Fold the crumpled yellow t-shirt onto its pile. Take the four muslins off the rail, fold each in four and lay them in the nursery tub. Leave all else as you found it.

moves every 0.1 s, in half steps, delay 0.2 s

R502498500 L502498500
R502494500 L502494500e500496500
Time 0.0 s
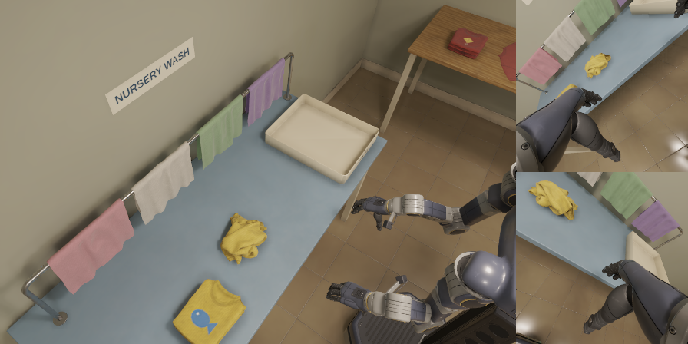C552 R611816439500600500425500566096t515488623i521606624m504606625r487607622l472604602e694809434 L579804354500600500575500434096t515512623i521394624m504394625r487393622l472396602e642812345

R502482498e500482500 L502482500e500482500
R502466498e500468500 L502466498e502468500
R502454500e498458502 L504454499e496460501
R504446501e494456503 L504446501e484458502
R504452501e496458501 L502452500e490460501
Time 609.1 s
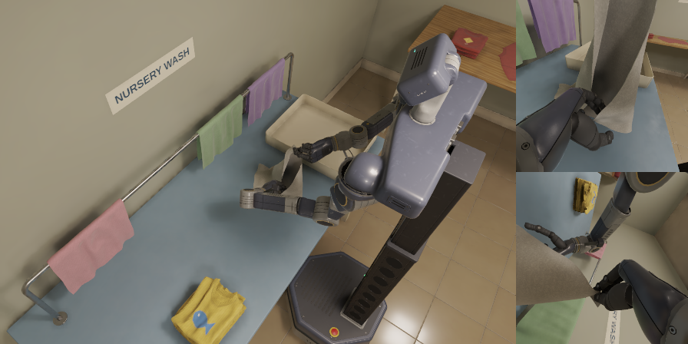C552 R540771487417533545451496413000t515539625i525548625m504547625r490543556l478542551e653748537 L532829473567575498498500400041t515481624i523425625m506425625r490460566l479461559e563774421

hold
hold
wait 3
Lt500495500i500504500m500505500
hold
Li500505500m500505500
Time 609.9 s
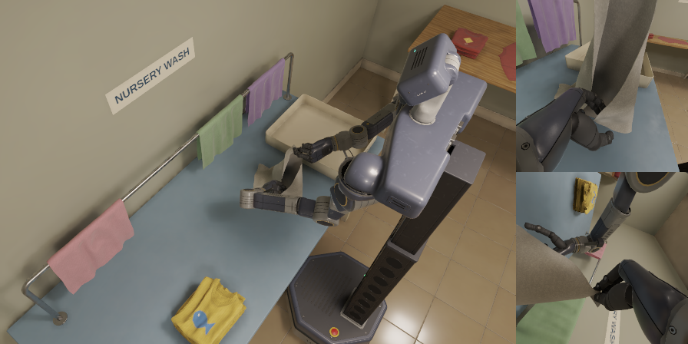C552 R540771487417533545451496413000t515539625i525548625m504547625r490543556l478542551e653748537 L532829473567575498498500400041t515481624i523425625m506425625r490460566l479461559e563774421

Lt500496500i500504500m500505500
Li500504500m500505500
Lt500497500i500504500m500505500
Lt500496500i500504500m500505500
Lt500496500i500504500m500505500
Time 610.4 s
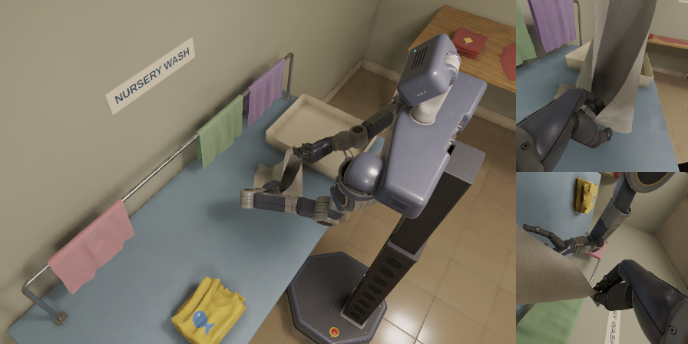C552 R540771487417533545451496413000t515539625i525548625m504547625r490543556l478542551e653748537 L532829473567575498498500400026t515474624i523433625m506434625r490460566l479461559e563774421

Lt500496500i500505500m500505500
Lt500496500i500505500m500505500
Lt500496500i500505500m500505500
Lt500496500i500505500m500505500
Lt500496500i500505500m500505500
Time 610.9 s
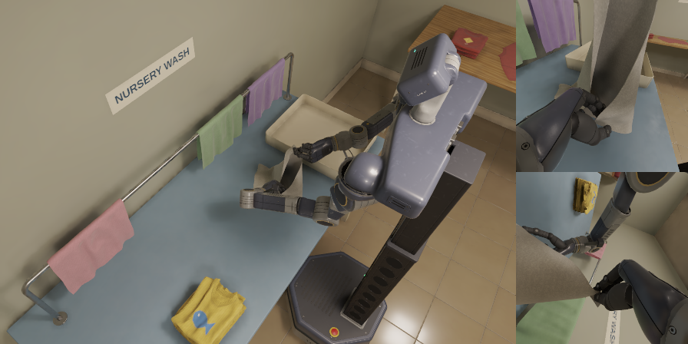C552 R540771487417533545451496413000t515539625i525548625m504547625r490543556l478542551e653748537 L532829473567575498498500400013t515468624i524440625m506442625r490460566l479461559e563774421

Lt499496500i500505500m500505500
Lt499496500i500505500m500505500
Lt500496500i500506500m500506500
Lt500495500i500506499
Lt500494500i500505499m500504499
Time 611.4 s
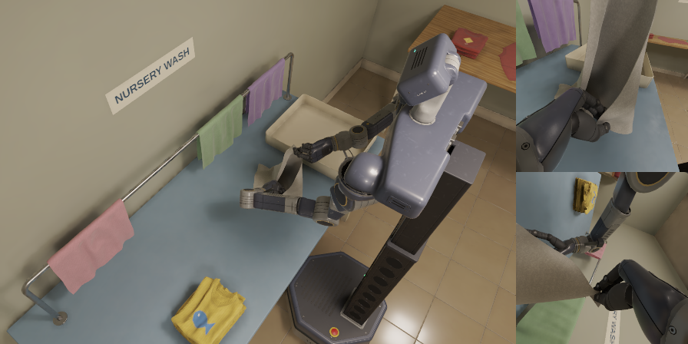C552 R540771487417533545451496413000t515539625i525548625m504547625r490543556l478542551e653748537 L532829473567575498498500400000t515463624i524447626m506449626r490460566l479461559e563774421

Lt500496499i499502499
Lt501489497i498506498m499507497r500500499l500500499
Lt501482494i497509497m499510495r500500497l500500497
Lt502478492i497510496m498511494
Lr500500497l501499497
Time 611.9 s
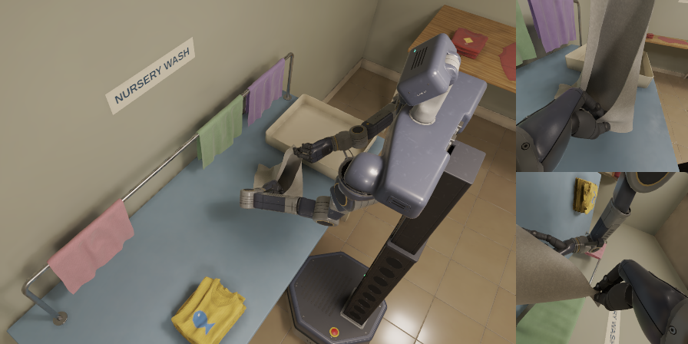C552 R540771487417533545451496413000t515539625i525548625m504547625r490543556l478542551e653748537 L532829473567575498498500400000t515463626i524451625m506451627r490460565l479461559e563774421

Lr500500497
L502498498r500500497l501499498
Lr500500497l500500498
Lr500500497l500500498
Ll500500498
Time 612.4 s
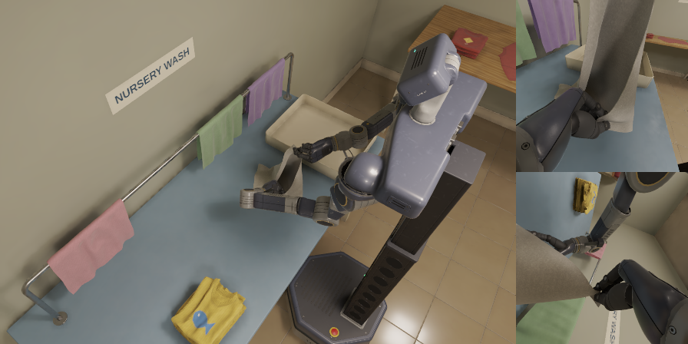C552 R540771487417533545451496413000t515539625i525548625m504547625r490543556l478542551e653748537 L532829473567575498498500400000t515461625i524451625m503455625r490460560l479459555e564774421

L501498496r500499498l500499498
hold
Ll500499499
Lr499499499
hold
Lr499499499
Lr500498499
hold
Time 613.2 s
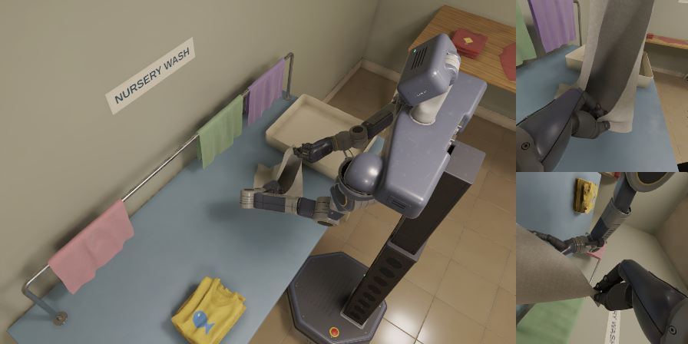C552 R540771487417533545451496413000t515539625i525548625m504547625r490543556l478542551e653748537 L532828473567575498498500400000t515461625i524451625m503455625r490457556l478458551e564774421

hold
L500498498
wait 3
Re512510486
Re527526465
Re533532454
Re529530453
Re524526457
